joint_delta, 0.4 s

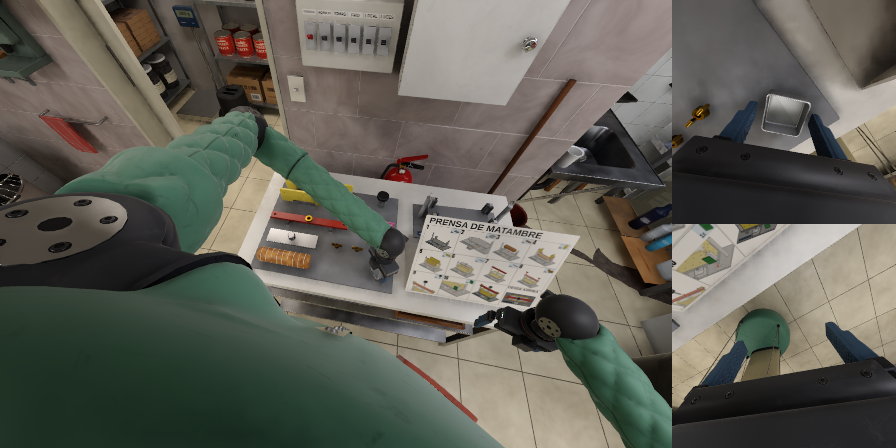R joints -5 55 -26 138 44 -97 52, 411 -305 162, 0 0 -100, 0 -100 0, 110. L joints 65 34 -114 117 51 -69 59, 479 53 33, 0 0 -100, -60 -80 0, 72. Torso joints 930. Base. Head 29 57. Camera 122 31 855, 47 26 -84, 48 -88 0

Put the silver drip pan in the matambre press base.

L500499500500499498501448 B500500500
